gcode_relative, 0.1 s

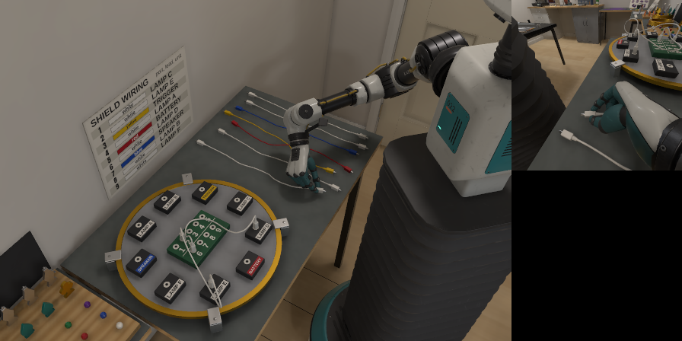R 256 -252 30, -44 43 -79, 69 72 1, 0, tips 14 36 124, 19 57 126, 6 44 63, -10 41 57, -21 40 52. Base. Camera 661 668 1142, -16 -67 -72, -97 23 0

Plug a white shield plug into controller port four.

G91 G1 X10.3 Y-0.1 Z8.6 A-0.3 B-2.3 C1.2 S0.0
M100 (thumb) 1.2 0.1 -0.1
M100 (ring) 0.4 1.4 0.0
